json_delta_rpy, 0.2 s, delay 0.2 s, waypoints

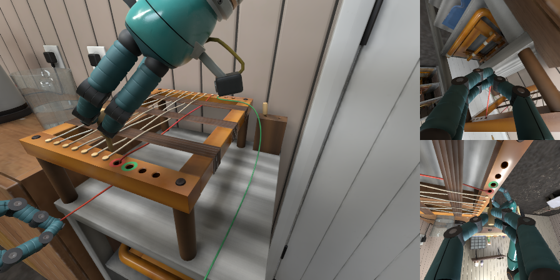R 351 166 204, -15 68 -72, -98 -21 1, 4, tips 0 -11 146, 12 10 146, -12 12 148. L 306 293 30, 68 -43 -59, 71 57 41, 0, tips 0 3 146, 12 -3 147, -12 -4 146. Base. Head 12 30. Camera 194 18 279, 85 18 -50, 21 -98 0

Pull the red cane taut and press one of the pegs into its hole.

{"right": {"position": {"x": 0.0, "y": -1.4, "z": -8.2}, "rotation": {"roll": -0.9, "pitch": 0.0, "yaw": -0.1}, "grip": 0.00, "thumb": {"thumb_x": 0.0, "thumb_y": 5.5, "thumb_z": -2.0}, "index": {"index_x": 0.0, "index_y": -2.9, "index_z": -1.1}, "middle": {"middle_x": 0.0, "middle_y": -6.7, "middle_z": -2.2}}, "left": {"position": {"x": -1.6, "y": 2.8, "z": -2.0}, "rotation": {"roll": 0.1, "pitch": 0.2, "yaw": 0.2}, "thumb": {"thumb_x": 0.0, "thumb_y": -12.4, "thumb_z": -6.1}, "index": {"index_x": 0.0, "index_y": 9.9, "index_z": -4.6}, "middle": {"middle_x": 0.0, "middle_y": 8.3, "middle_z": -3.8}}, "base": {"forward": -0.2, "left": -0.2, "turn_left": 0.0}, "head": {"pan": 0.4, "tilt": -0.3}}
